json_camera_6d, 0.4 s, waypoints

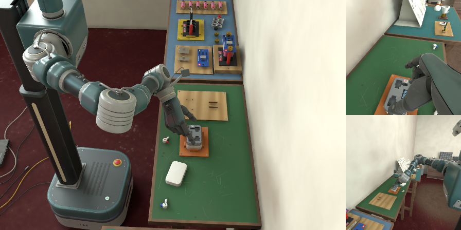R 70 52 1269, 61 58 54, -8 72 -69, 63, tips 15 -5 125, 15 102 125, 6 44 75, -10 40 66, -21 39 59. Base. Camera 1049, 0 -68 -74
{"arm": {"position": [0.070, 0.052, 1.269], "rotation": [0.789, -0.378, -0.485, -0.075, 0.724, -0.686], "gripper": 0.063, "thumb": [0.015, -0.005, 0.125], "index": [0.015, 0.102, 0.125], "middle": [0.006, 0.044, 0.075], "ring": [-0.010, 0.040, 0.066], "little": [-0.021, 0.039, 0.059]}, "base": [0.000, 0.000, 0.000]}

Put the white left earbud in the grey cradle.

{"arm": {"position": [0.043, 0.090, 1.227], "rotation": [0.790, -0.283, -0.543, -0.208, 0.710, -0.673], "gripper": 0.035, "thumb": [0.016, 0.015, 0.107], "index": [0.015, 0.083, 0.115], "middle": [0.006, 0.043, 0.074], "ring": [-0.010, 0.040, 0.066], "little": [-0.021, 0.039, 0.059]}, "base": [0.000, 0.000, 0.000]}
